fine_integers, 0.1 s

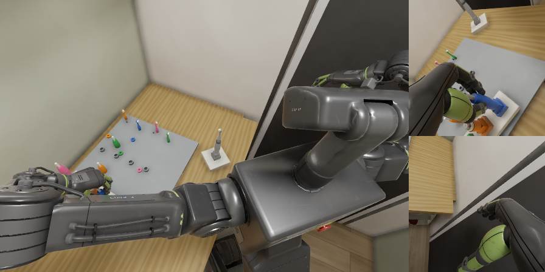R 284 -318 350, 1 0 -100, 96 29 0, 96, tips 15 -12 123, 21 106 124, 4 106 125, -13 107 122, -28 104 102. L 252 508 155, 0 0 -100, -37 93 0, 12, tips 16 -32 124, 24 -57 125, 6 -62 125, -10 -41 58, -21 -40 53. Base. Camera -83 285 848, 54 -22 -81, -31 -95 5
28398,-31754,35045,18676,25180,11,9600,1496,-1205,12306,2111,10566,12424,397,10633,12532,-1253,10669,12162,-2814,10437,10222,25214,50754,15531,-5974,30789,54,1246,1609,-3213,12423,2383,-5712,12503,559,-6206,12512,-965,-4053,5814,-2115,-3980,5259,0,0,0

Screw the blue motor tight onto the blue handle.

28384,-31770,35043,18675,25178,1,9600,1492,-1200,12307,2113,10562,12425,393,10631,12533,-1256,10666,12164,-2816,10434,10224,25158,50800,15461,-2456,31341,84,0,1609,-5213,11723,2183,-4912,12203,559,-5106,12112,-969,-4135,5659,-2106,-4077,5110,0,-2,-1
